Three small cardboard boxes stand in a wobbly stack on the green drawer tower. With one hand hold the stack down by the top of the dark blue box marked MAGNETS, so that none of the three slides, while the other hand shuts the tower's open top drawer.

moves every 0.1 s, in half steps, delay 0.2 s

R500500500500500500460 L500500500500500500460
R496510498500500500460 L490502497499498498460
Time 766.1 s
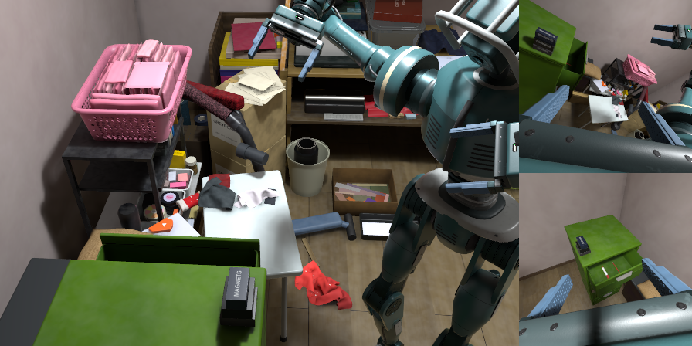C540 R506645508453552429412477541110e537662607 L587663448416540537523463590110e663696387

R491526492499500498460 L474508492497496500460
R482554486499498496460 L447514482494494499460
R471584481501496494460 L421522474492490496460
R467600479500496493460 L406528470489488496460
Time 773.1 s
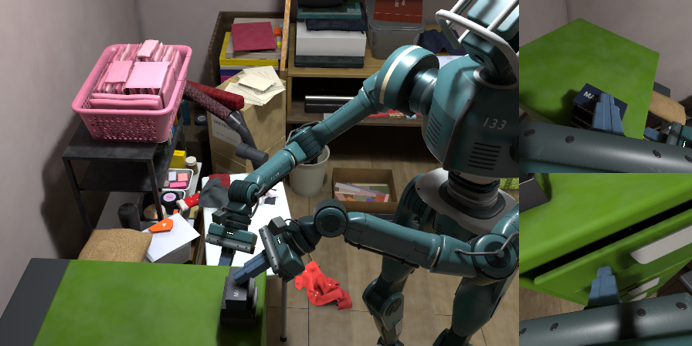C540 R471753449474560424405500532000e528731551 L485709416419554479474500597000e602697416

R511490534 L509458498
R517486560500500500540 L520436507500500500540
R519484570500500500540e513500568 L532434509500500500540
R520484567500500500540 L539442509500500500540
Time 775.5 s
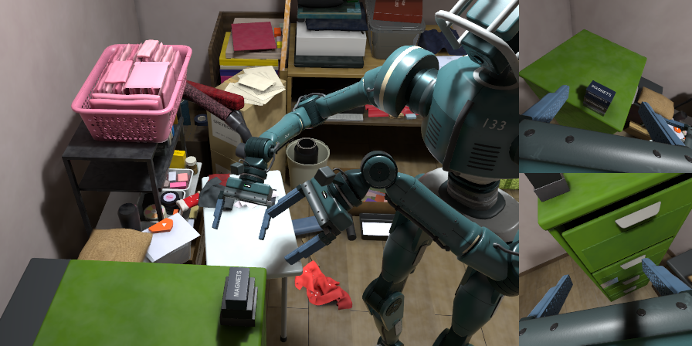C540 R481743478474559424405500532110e534725583 L505685421419555479474500597110e610689405

done
